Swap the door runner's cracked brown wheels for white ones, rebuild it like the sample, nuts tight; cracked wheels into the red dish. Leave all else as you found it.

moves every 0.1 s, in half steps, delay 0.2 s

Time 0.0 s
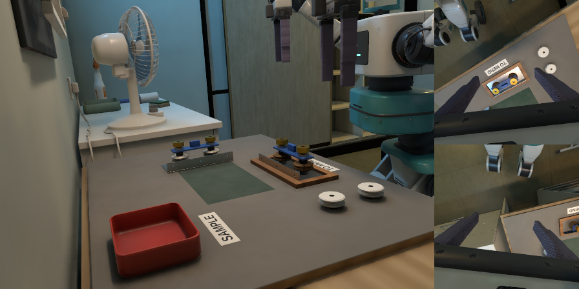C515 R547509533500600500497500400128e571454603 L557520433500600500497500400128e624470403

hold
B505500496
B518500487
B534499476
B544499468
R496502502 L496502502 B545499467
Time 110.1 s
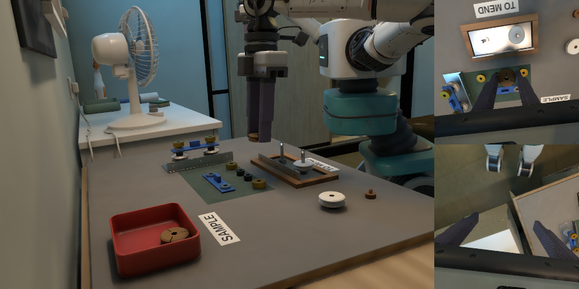C515 R524509547500600500485500401128e557454613 L514545428491600497537500407041e589489401

L431500418495500514500
L431500418493500512500
L431498415492500514500
L431502415493500512500
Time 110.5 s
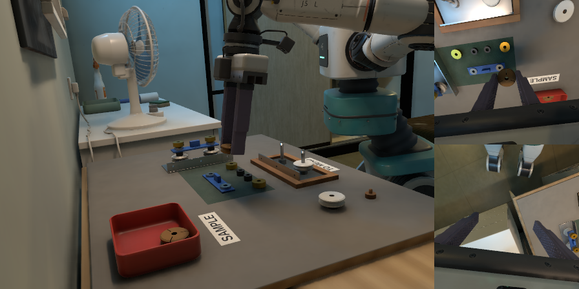C515 R524509547500600500485500401128e557454613 L499546410482598494537501407041e583495401

L433502416493500512500
L432502420493500512500
L431498418491500513500
L430498416491498513500
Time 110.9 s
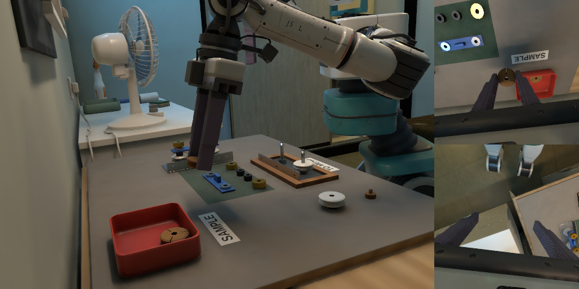C515 R524509547500600500485500401128e557454613 L484546392474596491536501407041e570514404

L435502423493498512500
L446506435495500511500
L460514453494500508500
L476526472
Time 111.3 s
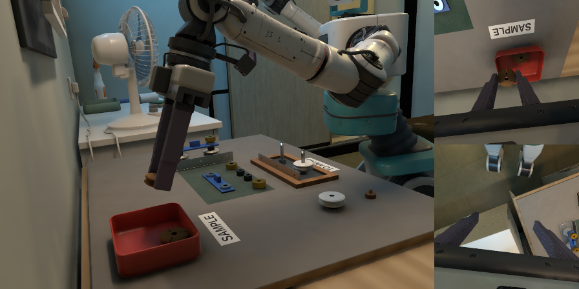C515 R524509547500600500485500401128e557454613 L470547374466593488536501407041e555515411

L488526486
L496514495
L500502500499500502500
L500498500
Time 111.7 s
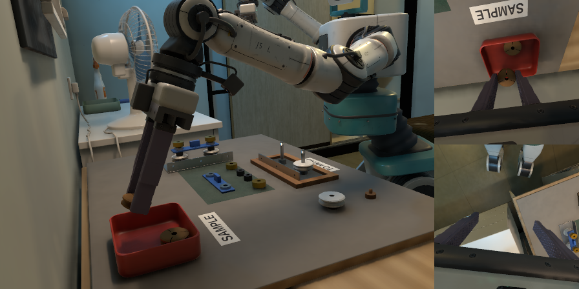C515 R524509547500600500485500401128e557454613 L465551368463592486536500407041e550514414

hold
L502506501501500498500
L506518505501500496500
L508532506501500496500
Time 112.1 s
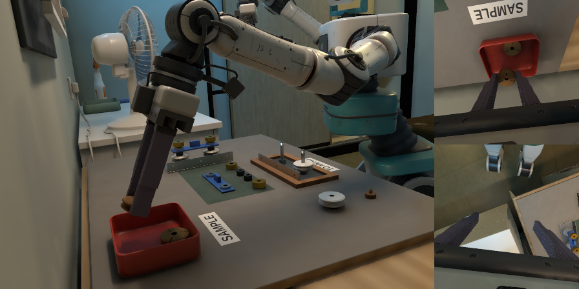C515 R524509547500600500485500401128e557454613 L465552367462591486536500407041e551515414

L505542504502500497500
L500542500
L500534500
L500520500
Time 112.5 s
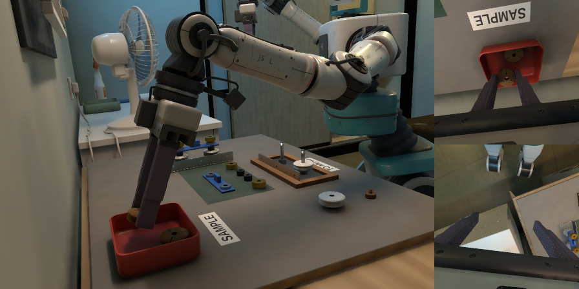C515 R524509547500600500485500401128e557454613 L466558368465593486536500407041e552517413

hold
hold
hold
L500500500500500500513
